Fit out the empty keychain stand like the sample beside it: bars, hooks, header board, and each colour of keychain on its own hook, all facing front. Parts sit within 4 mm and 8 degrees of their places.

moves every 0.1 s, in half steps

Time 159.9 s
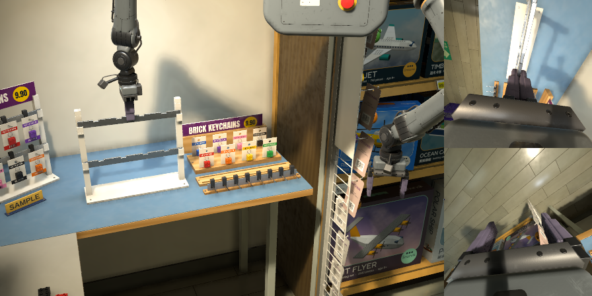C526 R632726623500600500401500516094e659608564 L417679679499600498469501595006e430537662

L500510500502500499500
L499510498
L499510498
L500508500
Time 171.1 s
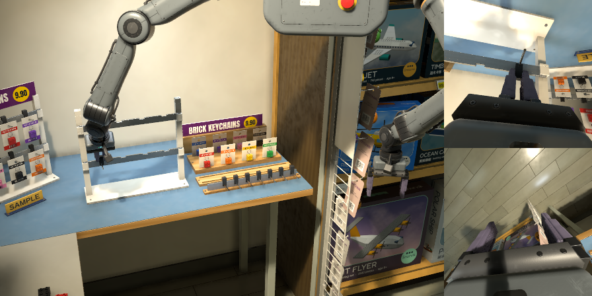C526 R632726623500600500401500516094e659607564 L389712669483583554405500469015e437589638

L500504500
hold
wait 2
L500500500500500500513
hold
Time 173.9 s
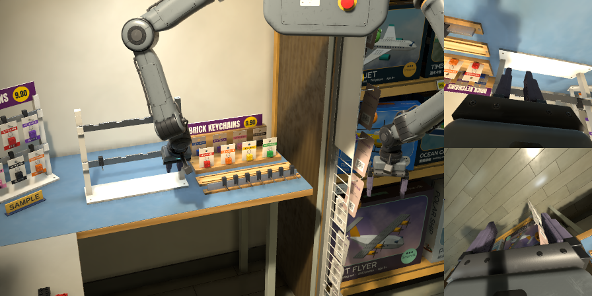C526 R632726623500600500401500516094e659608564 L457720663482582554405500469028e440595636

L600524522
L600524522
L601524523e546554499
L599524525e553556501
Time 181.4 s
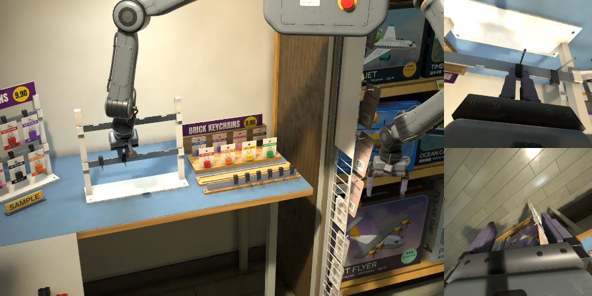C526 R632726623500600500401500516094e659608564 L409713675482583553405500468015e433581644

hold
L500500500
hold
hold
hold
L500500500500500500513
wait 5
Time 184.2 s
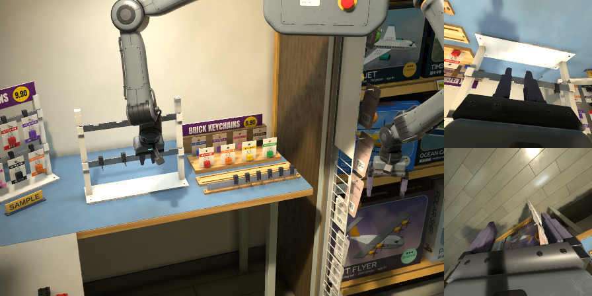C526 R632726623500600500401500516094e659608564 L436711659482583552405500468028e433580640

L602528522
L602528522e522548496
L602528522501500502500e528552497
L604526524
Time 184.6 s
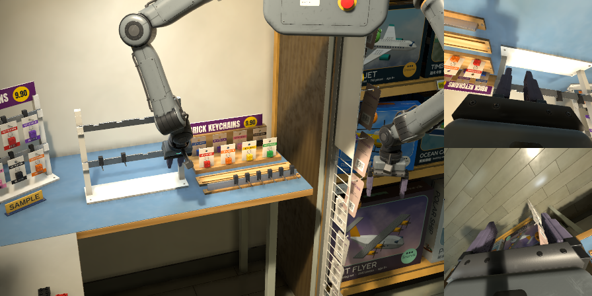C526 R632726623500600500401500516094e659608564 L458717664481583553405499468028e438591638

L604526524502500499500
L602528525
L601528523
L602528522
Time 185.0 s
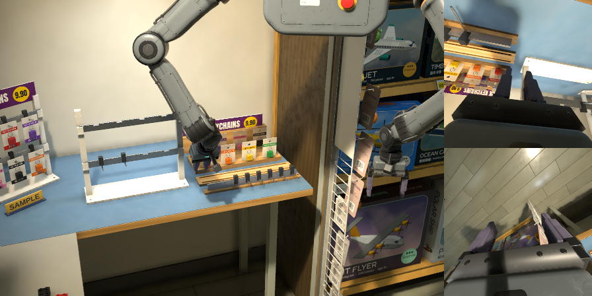C526 R632726623500600500401500516094e659608564 L481723669482583553405500468028e447603636

L602526522e557562501
L602526525503500500500e562560504
L598528526
L590528522
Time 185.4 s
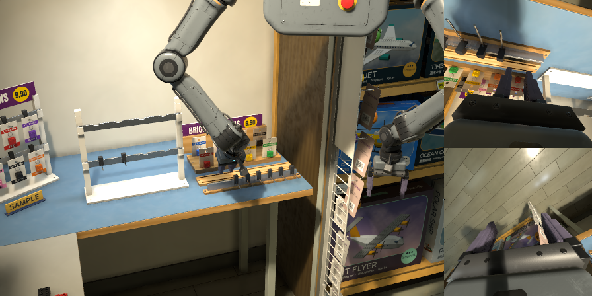C526 R632726623500600500401500516094e659608564 L503729675482582554405500468028e460616636

L567520518
L545514514
L520508508
hold
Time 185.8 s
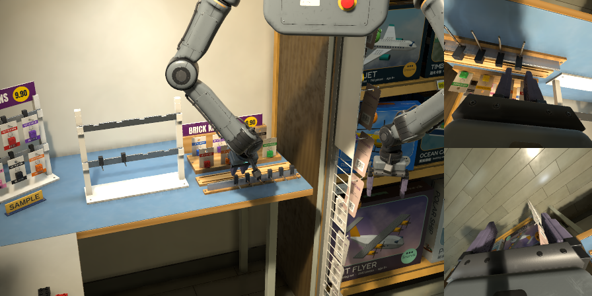C526 R632726623500600500401500516094e659608564 L512732677482582554405500468028e469622636

hold
hold
L502500499
L501510504
L496528515500502500500
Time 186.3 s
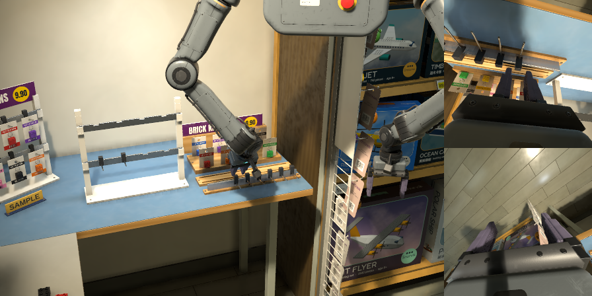C526 R632726623500600500401500516094e659608564 L512733678482582554405500468028e470623636

L494536519
L495534514
L499522506497500500500
L500510503
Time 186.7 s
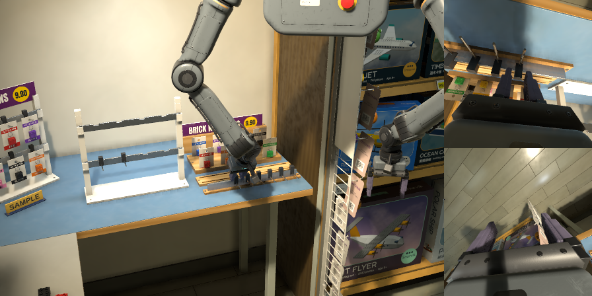C526 R632726623500600500401500516094e659608564 L511740681482582554405500469028e473625637

L498502501
hold
hold
L500500500500500500472
hold
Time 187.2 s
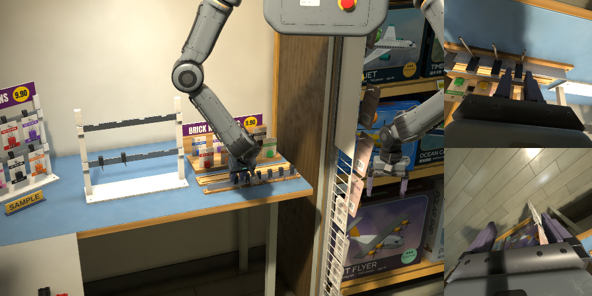C526 R632726623500600500401500516094e659608564 L511740681482582554405500469028e473625637

hold
hold
hold
hold
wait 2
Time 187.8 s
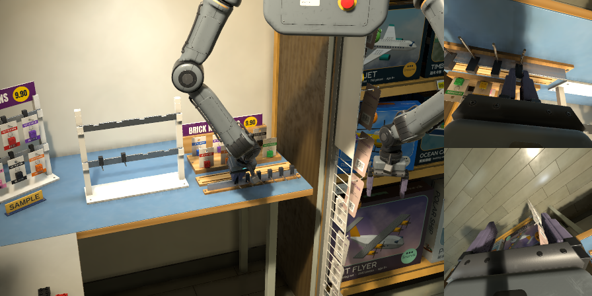C526 R632726623500600500401500516094e659608564 L511740681482582554405500469015e473625637

L500478500e483492507
L497456500e467482509
L483444497501500502500e458476503
L469442491504500502500e453470500
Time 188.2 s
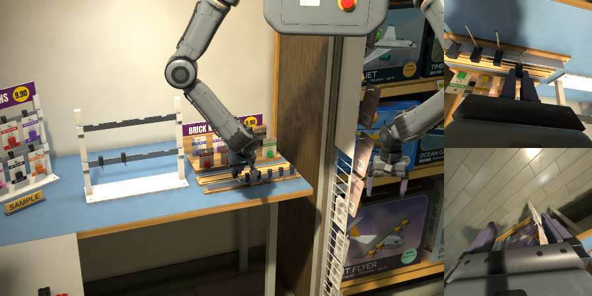C526 R632726623500600500401500516094e659608564 L509732681482582554405500469015e467621638

L441450483506500501500
L416460479508500501500
L405464475510500503500
L405464475508500504500
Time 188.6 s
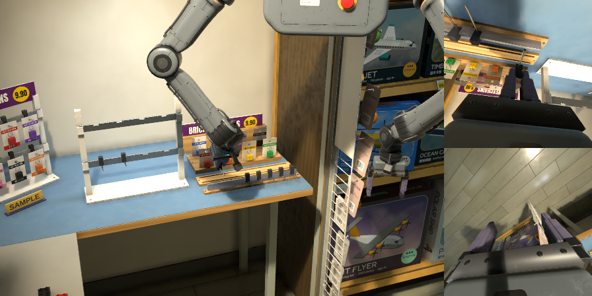C526 R632726623500600500401500516094e659608564 L493722676481579558405500469015e455612636

L406464476507500503500e452452498
L406464476508500501500e457452502
L405464475510500503500e462454498
L407466474508500504500
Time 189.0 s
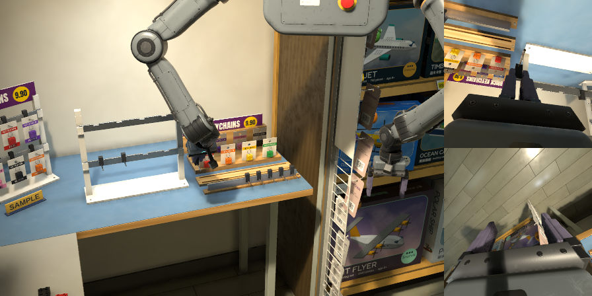C526 R632726623500600500401500516094e659607564 L472714670480575563405500469015e445601636

L406466476507500503500
L406464479507498503500
L406468486507498503500
L410476498507500503500
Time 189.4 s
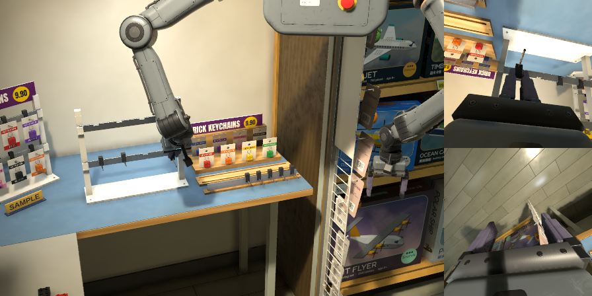C526 R632726623500600500401500516094e659608564 L452706666478572566405500468015e438591635

L417486518
L427496536503500500500
L438504545
L447506546
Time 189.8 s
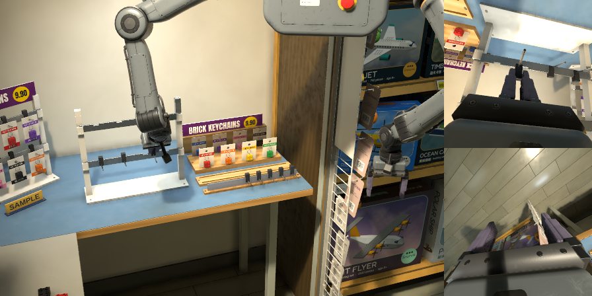C526 R632726623500600500401500516094e659608564 L435705672478570568405500469015e435586638

L456506542
L468504531
L483502515
hold
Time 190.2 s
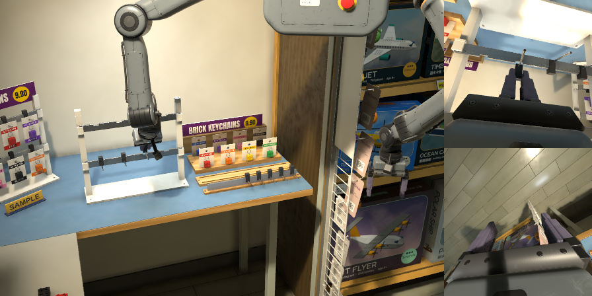C526 R632726623500600500401500516094e659608564 L428706679478570568405500469015e434584641

hold
hold
hold
L501504502501500502500
L502510503e506512505
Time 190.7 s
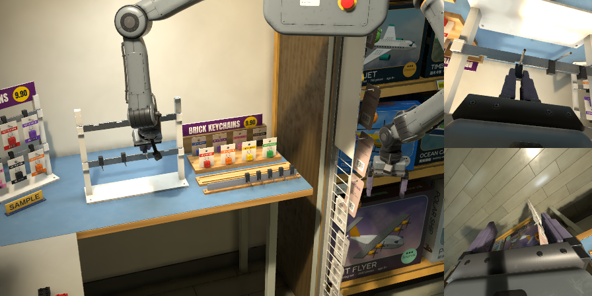C526 R632726623500600500401500516094e659608564 L428706679477569568405500469015e435585640

L502512503
L501510502
L500508500
L498506501
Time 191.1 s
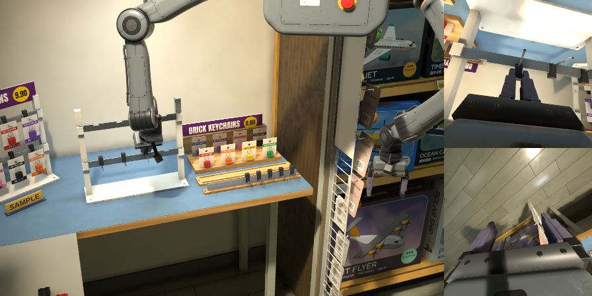C526 R632726623500600500401500516094e659608564 L428709680477569568405500469015e436587641

L498504504
L499502506497500500500
L501502504492500499500
L498502504488500497500
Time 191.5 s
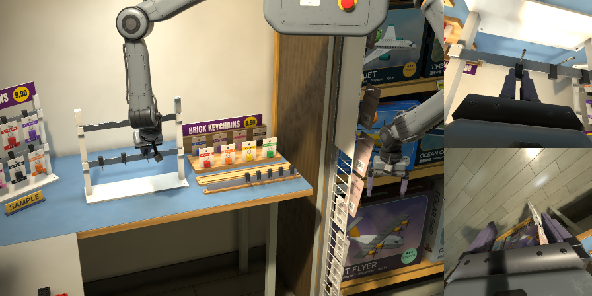C526 R632726623500600500401500516094e659608564 L428709680478572565405499469015e435586642

L498504504485500493500
L498506504484500495500
L499508506484500495500
L498508504486500495500
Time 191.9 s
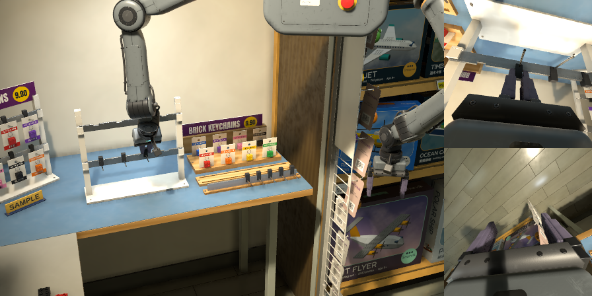C526 R632726623500600500401500516094e659608564 L428711681481581556405500469015e433580646

L500508503490500497500
L498508501493500497500
L501508502496500498500
L500508500
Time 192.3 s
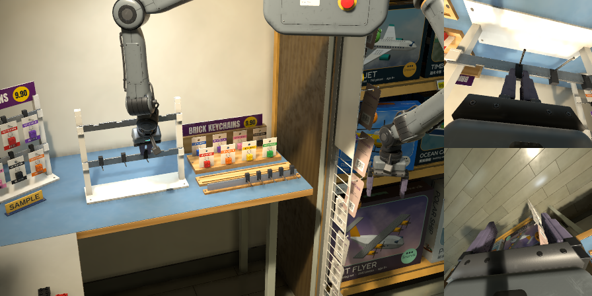C526 R632726623500600500401500516094e659608564 L428712681483583552405500469015e433579647

hold
hold
hold
L500502500498500501513
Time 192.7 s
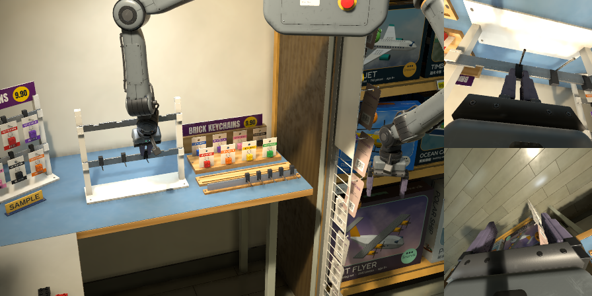C526 R632726623500600500401500516094e659608564 L428713681482583553405500469015e433580647

hold
L500502500500500500500
hold
hold
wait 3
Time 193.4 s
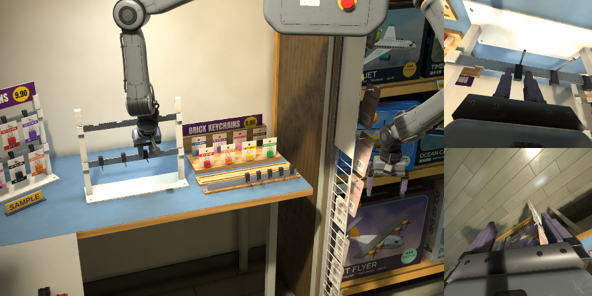C526 R632726623500600500401500516094e659608564 L428713681482583552405499469028e433580647

L506484488
L516470471
L534474451
L556490437
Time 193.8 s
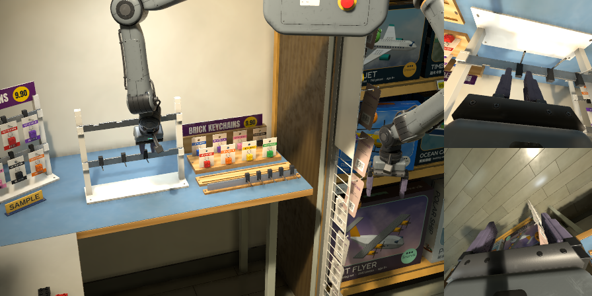C526 R632726623500600500401500516094e659607564 L431708675482583552405499469028e431576646

L576502438
L584508449
L590516474
L596524500
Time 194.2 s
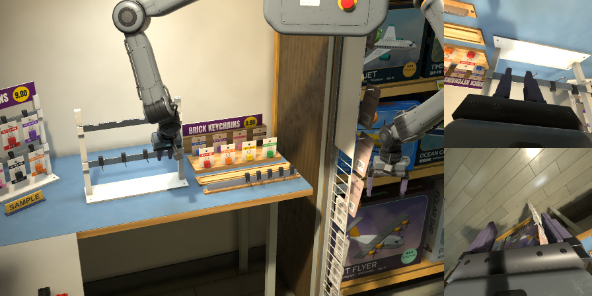C526 R632726623500600500401500516094e659608564 L449710665482583552405499469028e434583641

L596528517e527556493
L596528520503500500500e533560494
L594528521
L596528520
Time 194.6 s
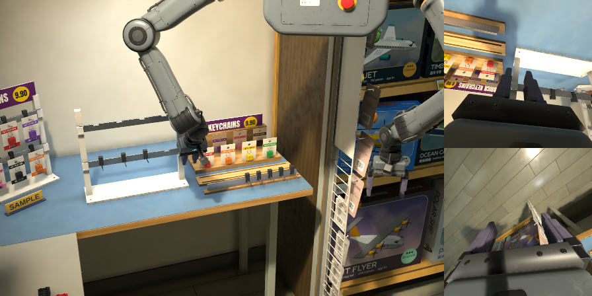C526 R632726623500600500401500516094e659608564 L471716668482583553405499469028e441596639

L595528522
L596528520
L597528521502500499500e556560499
L595528522e561560503
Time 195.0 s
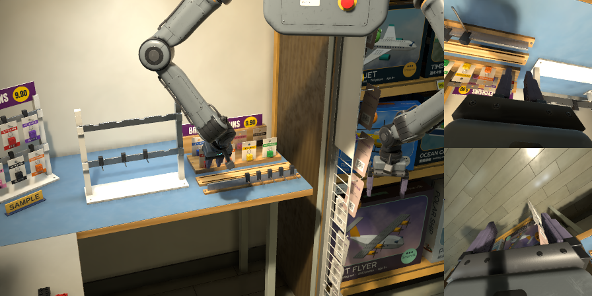C526 R632726623500600500401500516094e659608564 L492722673482583554405500469028e452609638

L595528522e567558501
L594528518500500500500e569554500
L588526520e571548503
L581524520e568542505
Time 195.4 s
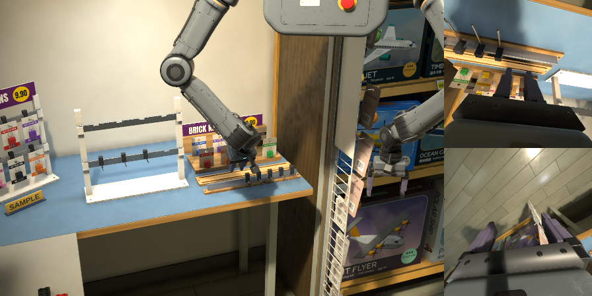C526 R632726623500600500401500516094e659608564 L513729678482582554405500469028e467621638

L562520517
L541514512500500500500
L517506507
hold
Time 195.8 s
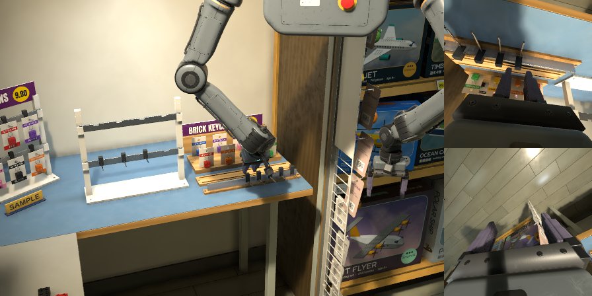C526 R632726623500600500401500516094e659608564 L523732681482582554405500468028e476626639

hold
hold
hold
L497520510
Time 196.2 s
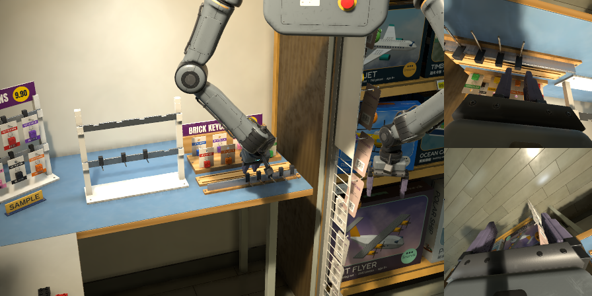C526 R632726623500600500401500516094e659608564 L522732681482582554405500469028e476626639

L496538518
L497538517
L498528511
L498516504
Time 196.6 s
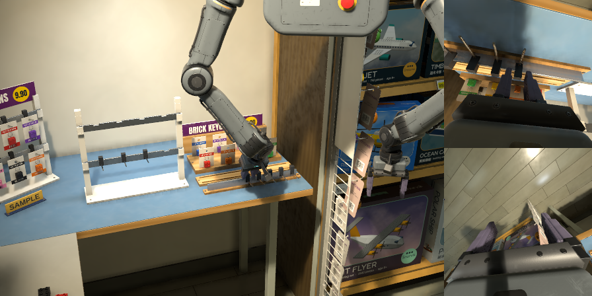C526 R632726623500600500401500516094e659608564 L522740684482582554405500469028e480628639

hold
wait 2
L498500501500500500472
hold
L500500500
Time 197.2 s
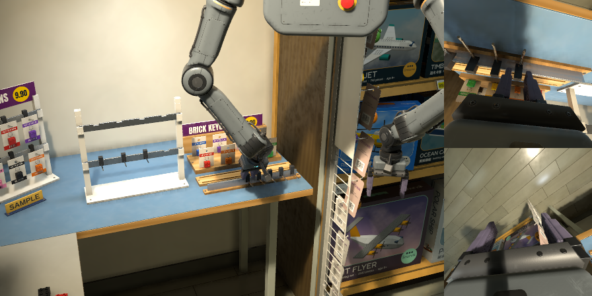C526 R632726623500600500401500516094e659608564 L521740684482582554405500469028e480628639

hold
hold
hold
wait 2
L500478500
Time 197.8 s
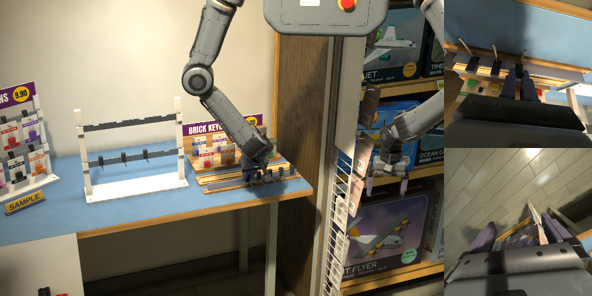C526 R632726623500600500401500516094e659608564 L522739684482582554405500469015e481628639

L497454500e466486507
L482442496503500500500e454478508
L465440493
L439446485507500503500
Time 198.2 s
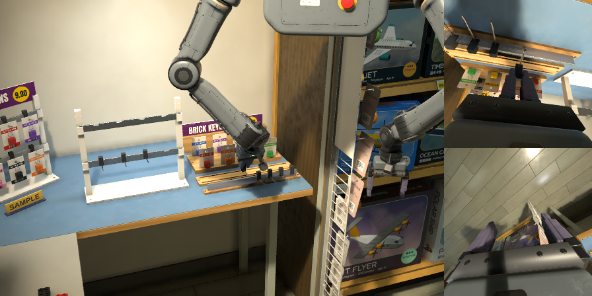C526 R632726623500600500401500516094e659607564 L516727683482581555405500468015e471623640

L415454478510500503500
L404458473510500503500
L404458476510500503500e439454495
L405458478511500505500e444452498
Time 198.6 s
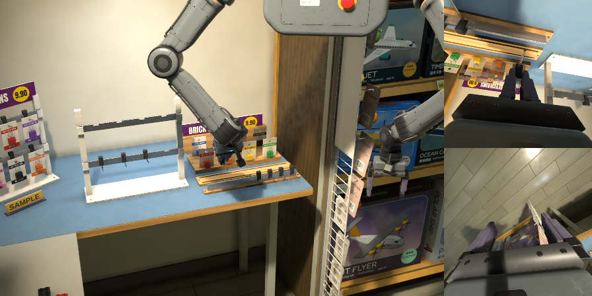C526 R632726623500600500401500516094e659608564 L496717678480577561405500469015e457614638

L404460476510500503500
L405460475510500503500
L405460478510500503500
L405462485508500504500
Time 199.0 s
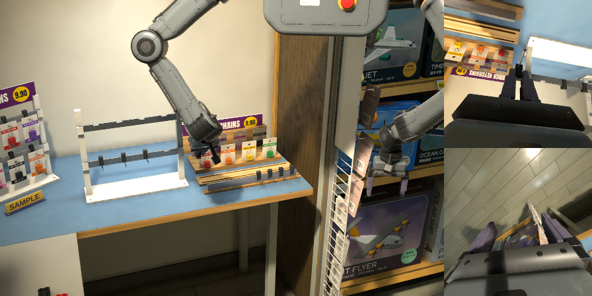C526 R632726623500600500401500516094e659607564 L474708673479572566405500469015e446602637

L406468496508500504500
L415480515
L425494532503500500500e477466526
L434502548
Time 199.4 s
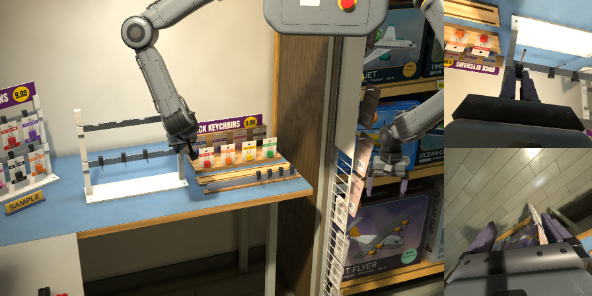C526 R632726623500600500401500516094e659608564 L456705677478569569405500469015e439593639

L442506549
L455506540
L468504531
L483502517
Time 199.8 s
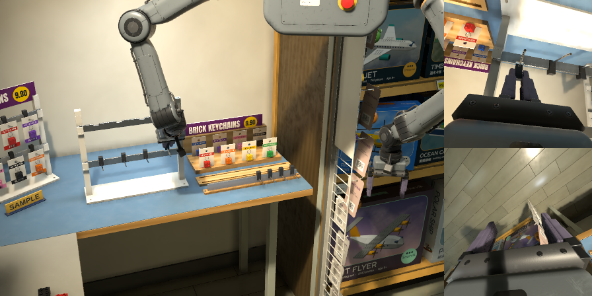C526 R632726623500600500401500516094e659608564 L447706686478569569405500469015e437588644

hold
hold
hold
L500500500
L501502502
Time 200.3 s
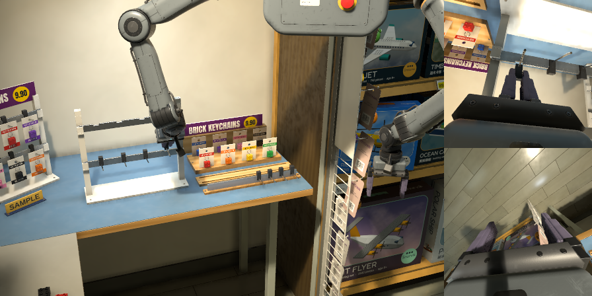C526 R632726623500600500401500516094e659608564 L447706685478569569405500469015e436588644

L501506504501498502500
L501510504
L500512503
L498510501
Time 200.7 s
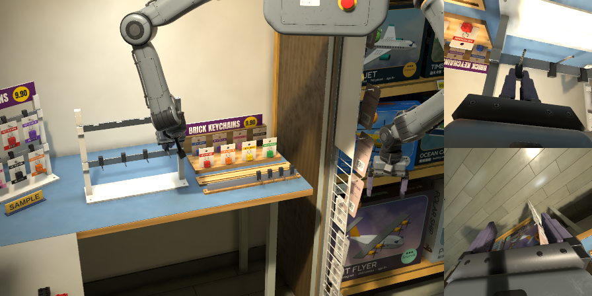C526 R632726623500600500401500516094e659608564 L447708686476569569405499468015e438590643

L500506500
L500504503
L498502504497500500500
L499502506494500499500
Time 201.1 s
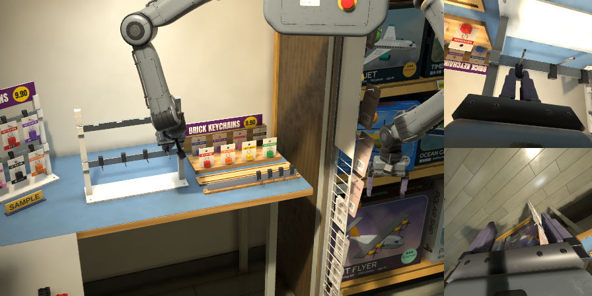C526 R632726623500600500401500516094e659608564 L447709687477570568405499468015e438591644

L499502506490500497500
L499504506486500495500
L497506507485500493500
L496506505485500493500
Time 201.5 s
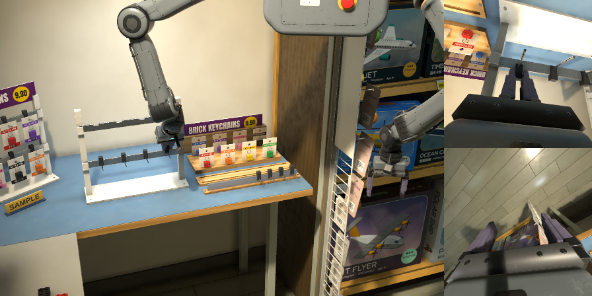C526 R632726623500600500401500516094e659608564 L447710687480578560405500468015e435586646

L498506504486500495500
L498508504488500497500
L500510503490500497500
L500508503494500499500
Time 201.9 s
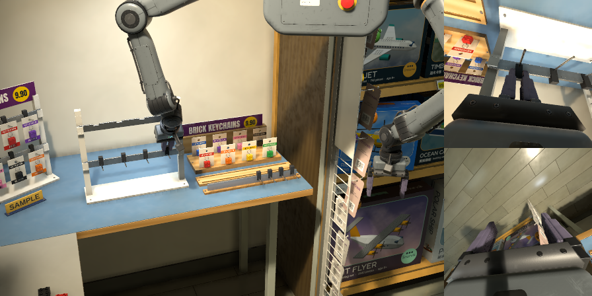C526 R632726623500600500401500516094e659608564 L446712688482583553405500468015e434582649

L500508503
L498506501
hold
L498502501500500500500
hold
